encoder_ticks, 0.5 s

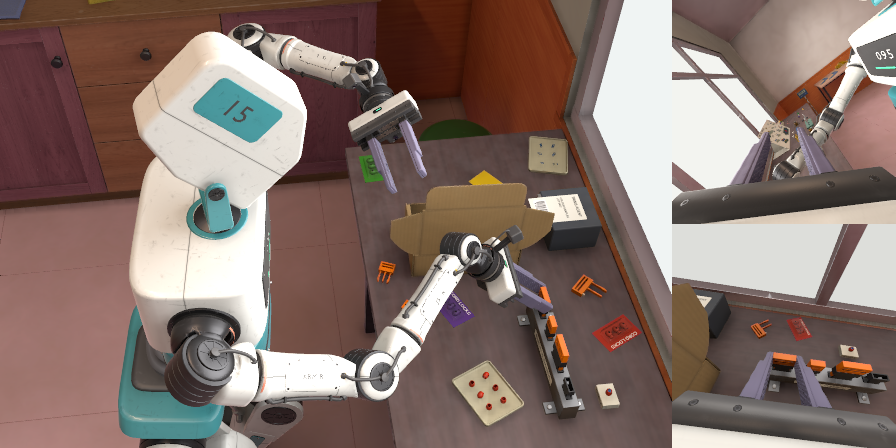R joints 60 -10 -58 59 9 -72 -128, 681 82 858, 71 7 -70, 9 -100 0, 39. L joints 85 85 -74 123 -12 42 -101, 394 130 1168, 21 -97 -8, -85 -15 -50, 50. Torso joints 311. Base. Camera 258 -986 2339, 1 65 -76, 100 -2 -1
2728,1934,1392,2720,2156,1226,591,39,3016,3020,1204,3450,1914,2524,901,50,311,0,0,2048

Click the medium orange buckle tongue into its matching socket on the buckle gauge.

2728,1933,1392,2716,2155,1228,591,49,3015,3020,1203,3450,1915,2523,898,50,312,0,0,2048
